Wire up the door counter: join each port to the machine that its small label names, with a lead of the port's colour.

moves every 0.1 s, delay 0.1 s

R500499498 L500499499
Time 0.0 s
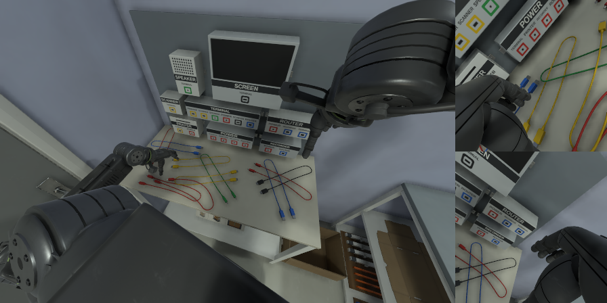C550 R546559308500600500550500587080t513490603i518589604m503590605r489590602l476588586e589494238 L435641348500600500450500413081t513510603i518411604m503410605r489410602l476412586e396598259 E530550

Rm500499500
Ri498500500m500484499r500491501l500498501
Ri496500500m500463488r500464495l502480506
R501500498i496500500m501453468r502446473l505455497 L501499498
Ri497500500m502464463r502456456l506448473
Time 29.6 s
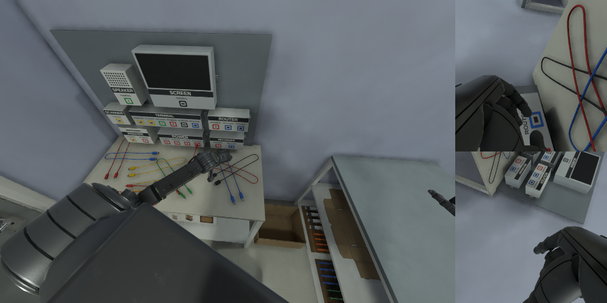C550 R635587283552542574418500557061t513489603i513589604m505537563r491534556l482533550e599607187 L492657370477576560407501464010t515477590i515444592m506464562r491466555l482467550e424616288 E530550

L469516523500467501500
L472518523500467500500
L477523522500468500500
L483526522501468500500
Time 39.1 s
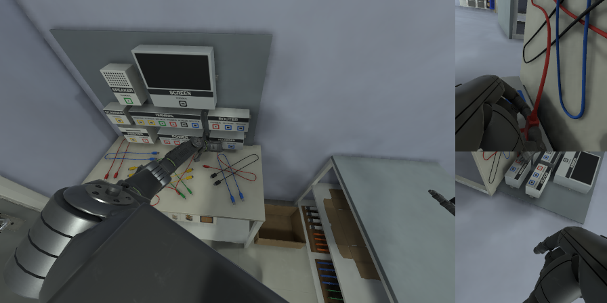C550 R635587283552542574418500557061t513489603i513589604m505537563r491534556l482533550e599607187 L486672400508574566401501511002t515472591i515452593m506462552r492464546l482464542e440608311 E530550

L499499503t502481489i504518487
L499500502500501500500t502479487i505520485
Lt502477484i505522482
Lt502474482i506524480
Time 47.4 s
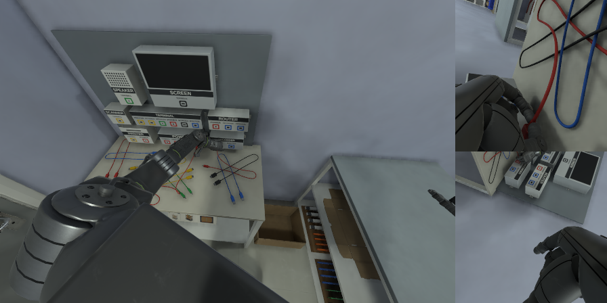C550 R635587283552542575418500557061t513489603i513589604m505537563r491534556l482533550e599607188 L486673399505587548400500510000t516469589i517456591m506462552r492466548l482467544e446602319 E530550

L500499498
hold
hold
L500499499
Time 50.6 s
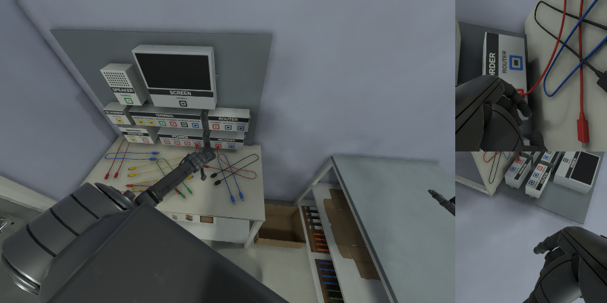C550 R635587283552542574418500557061t513489603i513589604m505537563r491534556l482533550e599607188 L472667375463582544424500435011t514477590i514444592m505464562r492466556l482467550e424618283 E530550

L495523505502467504500
L497523506502467504500
L497523506502469504500e552505511
L498519505502473504500e537499518
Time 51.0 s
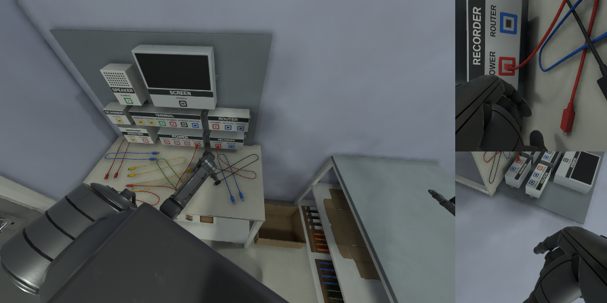C550 R635587283552542574418500557061t513489603i513589604m505537563r491534556l482533550e599607187 L469674376445579527456500410011t514477590i514444592m505464562r492466556l482467550e444626279 E530550

L499515504501479503500e522495521
L499509502501487502500e512496516
hold
hold
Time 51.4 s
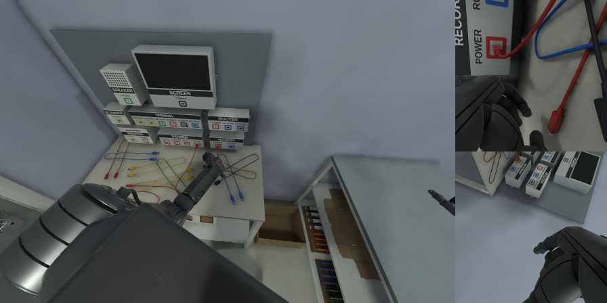C550 R635587283552542574418500557061t513489603i513589604m505537563r491534556l482533550e598607187 L468679377438577514478501402011t514477590i514444592m505464562r492466556l482467550e453625285 E530550

hold
hold
L500508500
L501515500499500500500e503497508
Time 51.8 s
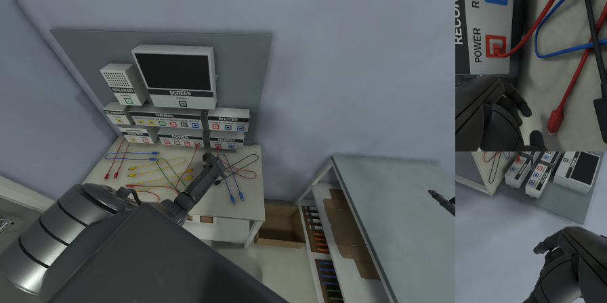C550 R635587283552542574418500557061t513489603i513589604m505537563r491534556l482533550e598607187 L468679377437577514479501402011t514477590i514444592m505464562r492466556l482467550e454625285 E530550

L501518499e501496510
L500515499e499496509
L499512499
L499509499
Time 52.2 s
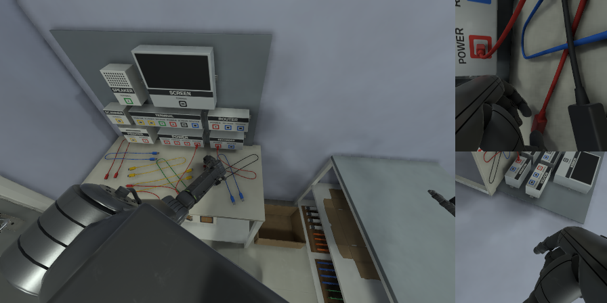C550 R635587283552542574418500557061t513489603i513589604m505537563r491534556l482533550e598607187 L468685377437577513479500402011t514477590i514444592m505464562r492466556l482467550e454624288 E530550

L499506500
hold
hold
hold
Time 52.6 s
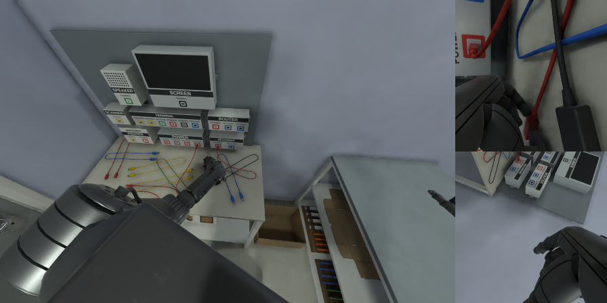C550 R635587283552542574418500557061t513489603i513589604m505537563r491534556l482533550e598607188 L468687378437577514479500402011t514477590i514444591m505464562r492466556l482467550e455624289 E530550

Lt500498500i500502500
Lt500495500i500505500
hold
hold
Li500505500
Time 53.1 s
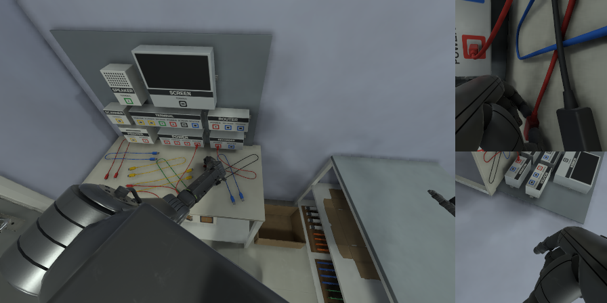C550 R635587283552542574418500557061t513489603i513589604m505537563r491534556l482533550e598607187 L468687378437577514479500402005t514473590i515447591m505464562r492466556l482467550e455624289 E530550

hold
Lt500499500i500505500
L498501498t500503500i500501500
Lt502492496i502509495m500500499r500500499l500500499
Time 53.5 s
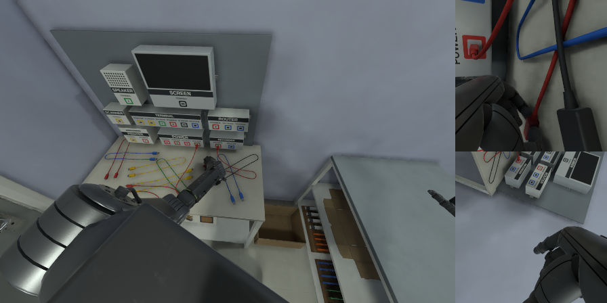C550 R635587283552542574418500557061t513489603i513589604m505537563r491534556l482533550e598607187 L468687378437577514479500402003t514472590i515450592m505464562r492466556l482467550e455624289 E530550

Lt503482489i504517488m500500497r500500497l500500498
Lt504476483i505522482l501500498
Lt503477484i505521483m500500497l501500498
Lt504475483i506523482m501500497r500500498l501499498
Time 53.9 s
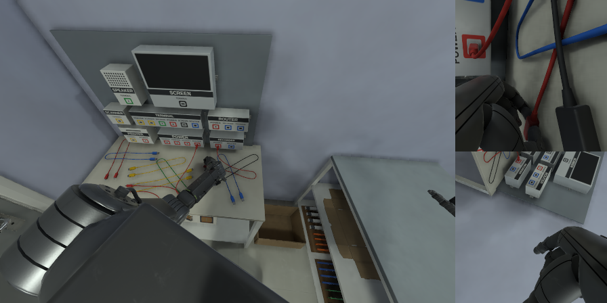C550 R635587283552542574418500557061t513489603i513589604m505537563r491534556l482533550e598607188 L468687377437577514479500402002t515471590i516451591m505464559r492466553l482467548e455624289 E530550

Li505523482r500500498
Lm500500497r500500498l500500498
hold
L500501500m500500497r500500498l500500498
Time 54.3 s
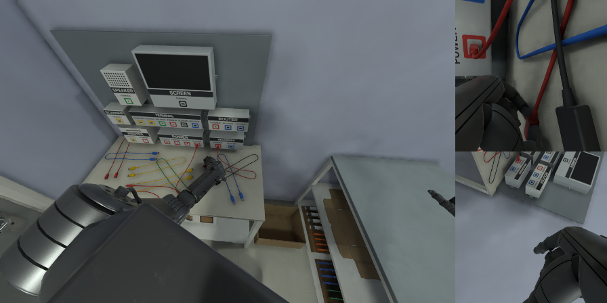C550 R635587283552542575418500557061t513489603i513589604m505537563r491534556l482533550e598607188 L468687378437577514479500402001t515471590i515450591m505464556r492466551l483467546e455624289 E530550

L507499498
L516497496e507499503
L522494494i506524480m500499499r500499498l500499499e506499504
L523489494t503480486i505521484m500499499l500499499e505499503
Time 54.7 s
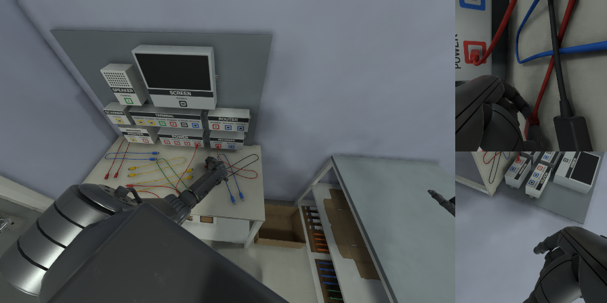C550 R635587283552542574418500557061t513489603i513589604m505537563r491534556l482533550e599607187 L472687377437577513479500402001t515471590i516451592m506464554r492466549l482467544e456624289 E530550

L517479495t502484489i504518488m500499498r500499498l500499498
L511469497t501488493i503513492
L502461498500502500500t501489493m500499499r499499499l500499499e492503491
L494459498500505500500t501486491i503514490
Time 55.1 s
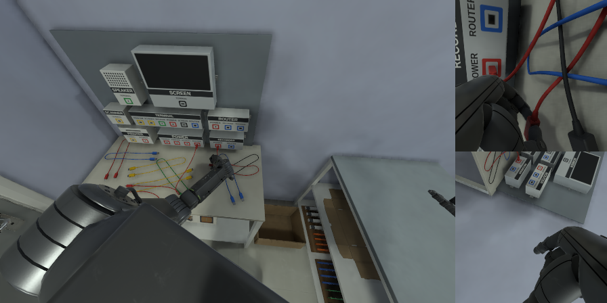C550 R634587283552542574418500557061t513489603i513589604m505537563r491534556l482533550e598607187 L478679375437577514478500402002t515471590i515451592m506462552r492465547l482465542e456624289 E530550

L482460495500513500500t502483489i504517488r499499500
L472462493500522500500t502481488i504519487m500500501r500499500
L464465491500528500500t502479485i504520484
L461466491500531500500t503476483i505522482
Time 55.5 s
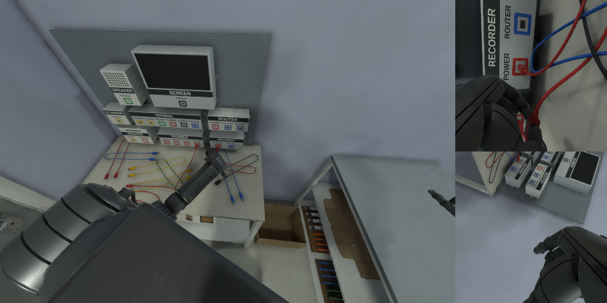C550 R634587283552542575418500557061t513489603i513589604m505537563r491534556l482533550e598607187 L472665374441577524462500408002t515471590i516451592m506462552r491464547l482465542e445625284 E530550

L461467491500532500500t503476482i505523480
L461468491500532500500
L462468491500532500500
L461468491500531500500
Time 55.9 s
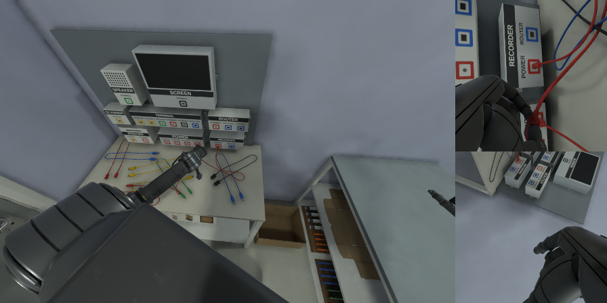C550 R635587283552542575418500557061t513489603i513589604m505537563r491534556l482533550e599607187 L459654372454577545430500429002t515471590i516451592m506462553r492464547l482465542e417615280 E530550

L461468491500531500500
L463468491500530500500
L470472492500526500500
L479478494499521499500
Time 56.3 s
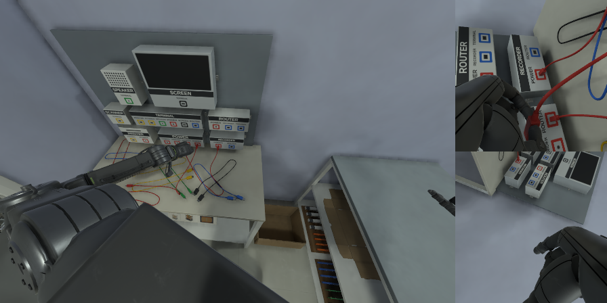C550 R635587283552542575418500557061t513489603i513589604m505537563r491534556l482533550e599607188 L447643369473576559409499459002t515471590i516451592m506462553r492464547l482465542e393588281 E530550

L488486497499513499500
hold
hold
L499499500
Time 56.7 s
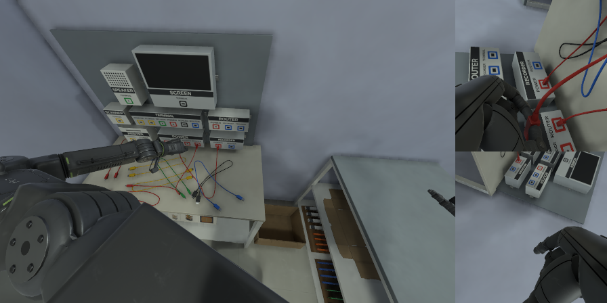C550 R635587283552542574418500557061t513489603i513589604m505537563r491534556l482533550e599607187 L443639368483577561404500473002t515471590i516451592m506462553r492464547l482465542e386568285 E530550

hold
hold
hold
hold
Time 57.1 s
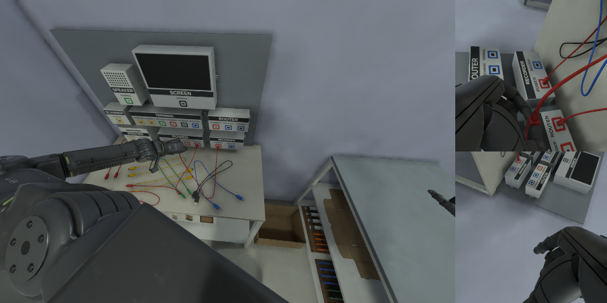C550 R635587283552542574418500557061t513489603i513589604m505537563r491534556l482533550e599607188 L443639368483577561404500473002t515471590i516451592m506462553r492464547l482465542e387568286 E530550

hold
hold
R500501498 L500501498
R500506498e500507500 L500506498e500509498
R500514499e500515500 L500514499e500517499
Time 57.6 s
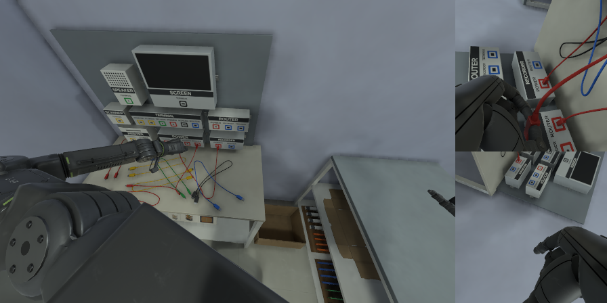C550 R635587283552542574418500557061t513489603i513589604m505537563r491534556l482533550e599607187 L443639368483577561404500473002t515471590i516451592m506462553r492464547l482465542e387568286 E530550

R499523499e499523500 L500523499e500524500
R500530499e497527499 L500530499e501529501
R500529499e498527499 L500529499e501528500
R500528499e499526500 L500527499t502477483i505522481e500527500
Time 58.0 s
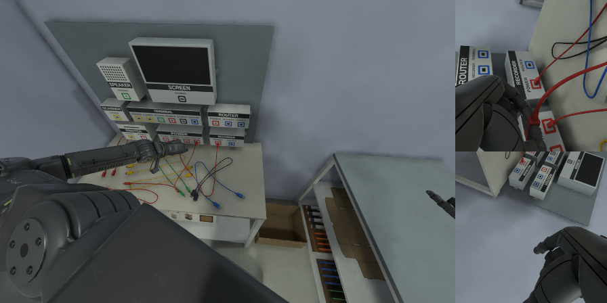C550 R635588283552542574418500557061t513489603i513589604m505537563r491534556l482533550e598607187 L443640368483577561404500473002t515471590i516451592m506462553r492464547l482465542e387568286 E530550

R499524498e500525500 L500524499t502481488i504519486e500525500
R499524498e500525500 L500524498t501486491i503515490e500525500
R499524498e500525500 L500524499t500489493i502512492e500524500
R500524499e501525500 L500524499e500524500
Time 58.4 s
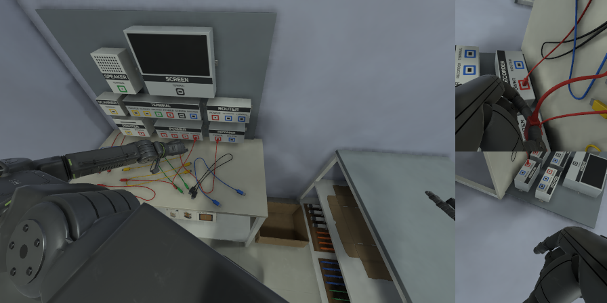C550 R635589283552542574418500557061t513489603i513589604m505537563r491534556l482533550e598607187 L443641368483577561404500473002t515471590i515451592m506462553r492464547l482465542e387569286 E530550

R500521499e502524501 L500521499e499523500
R500515499e504519501 L499515499t502489494e499518499
Le499510499
hold
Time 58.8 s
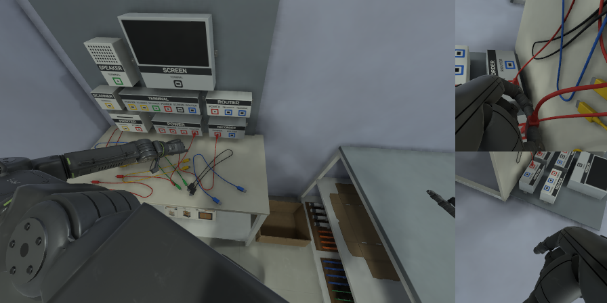C550 R635587283552542574418500557061t513489603i513589604m505537563r491534556l482533550e599607187 L443639368483577561404500473002t514471590i518451592m506462553r492464547l482465542e387568285 E530550

hold
hold
hold
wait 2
Le500512492
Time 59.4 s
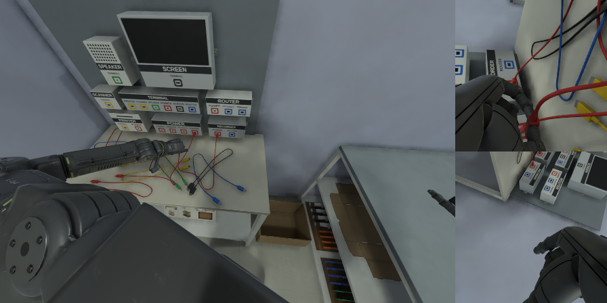C550 R635587283552542574418500557061t513489603i513589604m505537563r491534556l482533550e599607187 L443639368483577561404500473002t514471590i518451592m506462553r492464547l482465542e387569285 E530550

Le501523485
Le503533479
Le507540477
Le512547474
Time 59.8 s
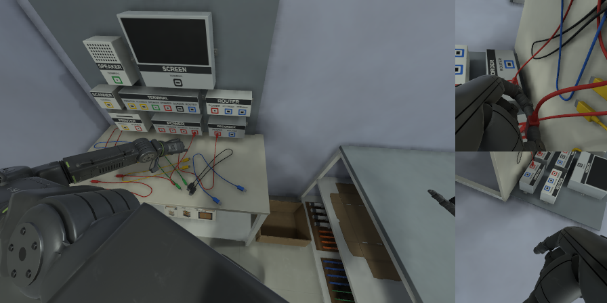C550 R635587283552542574418500557061t513489603i513589604m505537563r491534556l482533550e599607187 L442639368483577561404500473002t514471590i518451592m506462553r492464547l482465542e387575281 E530550

Le519554472
Lt503489495e528558472
Lt503488494i500513491e526547479
Lt504485492i501515489
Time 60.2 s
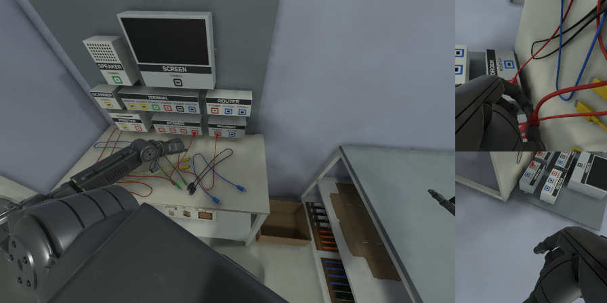C550 R635587283552542574418500557061t513489603i513589604m505537563r491534556l482533550e599607188 L443639368483577561404500473002t514471590i518452591m506462553r492464547l482465542e393592272 E530550

Lt503486492i501514490
Lt502488495i501512493
Lt501488494i502511493
hold
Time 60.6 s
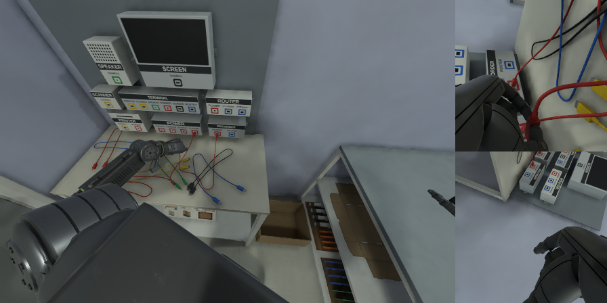C550 R635587283552542574418500557061t513489603i513589604m505537563r491534556l482533550e599607188 L443639368483577561404500473003t516472590i516452591m506462553r492464547l482465542e397599270 E530550

hold
hold
hold
hold
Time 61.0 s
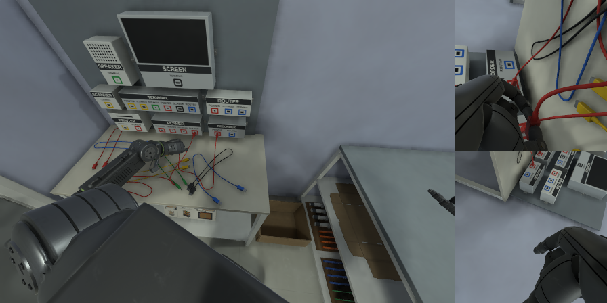C550 R635587283552542574418500557061t513489603i513589604m505537563r491534556l482533550e599607188 L443639368483577561404500473002t516472590i517452591m506462553r492464547l482465542e397599270 E530550

L495501513500505500500
L490503528500510500500e495484531
L485505544501514500500e500483546
L482507553501516500500t502486492i502514490e513493551
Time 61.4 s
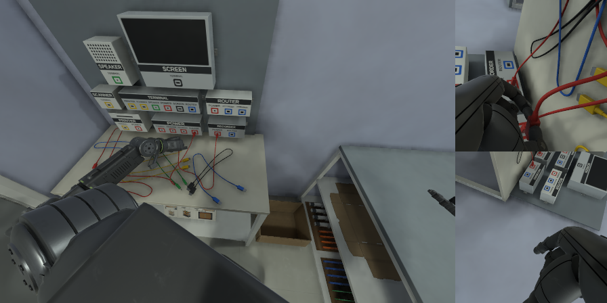C550 R635587283552542575418500557061t513489603i513589604m505537563r491534556l482533550e599607188 L441640374487577562402500480002t516472590i517452591m506462553r492464547l482465542e396596275 E530550

L485511557501518500500t502483490i502516488
L491514555501518500500t502480488i503518486
L499515546502516500500t503478486i505520485
L503513534501513500500t503476483i505522482
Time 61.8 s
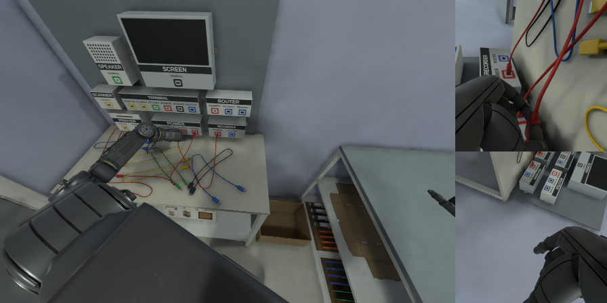C550 R635587283552542574418500557061t513489603i513589604m505537563r491534556l482533550e599607187 L437645394501577564400500501002t516472590i516452591m506462553r492464547l482465542e404596293 E530550

L504508519t503475482i505522481
L502503508t503474481i506524480
Lt503475483i506523482
Lt502479487i504520486m500500499r500499499
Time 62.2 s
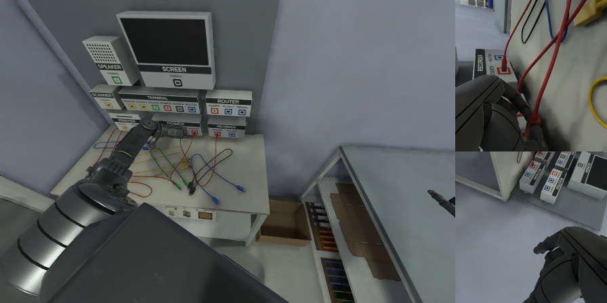C550 R635587283552542574418500557061t513489603i513589604m505537563r491534556l482533550e599607187 L438647401507576564401500510002t516471591i515451592m506462553r492464547l482465542e414597305 E530550

Lt502484490i504517489m500500498l500499499
Lt501487492i503514491m500500499
L502499502l500500501
L503498505499500500500m500500501l500501501
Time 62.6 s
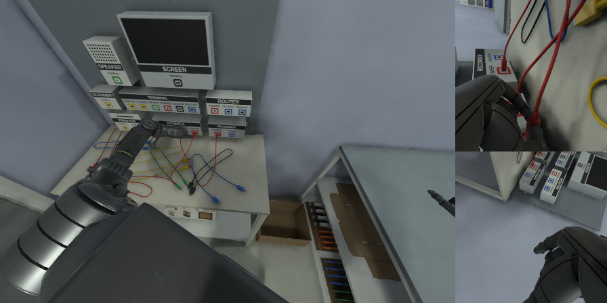C550 R635587283552542574418500557061t513489603i513589604m505537563r491534556l482533550e599607187 L438647401506576564401500510002t516472591i515452592m506462551r492463546l481464541e414597305 E530550

L503498506
L502498505
L501499504500501500500
L500499504500502500500
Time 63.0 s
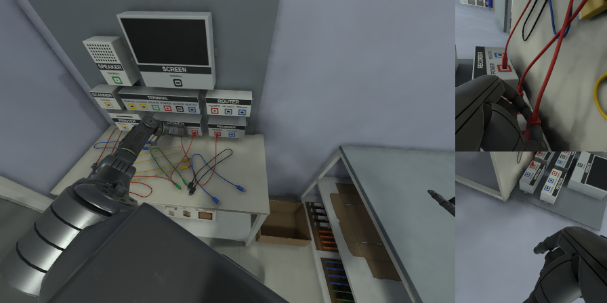C550 R635587283552542574418500557061t513489603i513589604m505537563r491534556l482533550e599607187 L439647403507577564401500510002t516472591i515452592m506462552r492463546l481465542e416597308 E530550

L499499504500504500500
L498499504500507500500t500485492i503515490r500500501
Lt501483490i504517488
Lt500480488i504519486
